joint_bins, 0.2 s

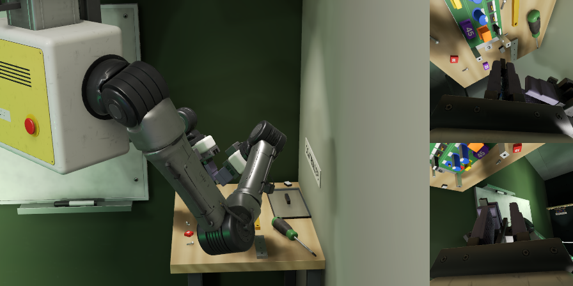R joints 22 13 -22 99 67 -100 -66, 456 -68 174, -19 68 -71, -96 -27 0, 27. L joints 36 22 -56 102 51 -73 -97, 471 -4 149, 14 -51 -85, 38 -76 52, 7. Torso joints 513. Base. Camera -758 -1237 884, 67 66 -34, 70 -72 -2

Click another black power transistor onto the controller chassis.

128 128 128 128 128 128 128 74 144 108 119 85 121 104 144 0 128 128 128 128
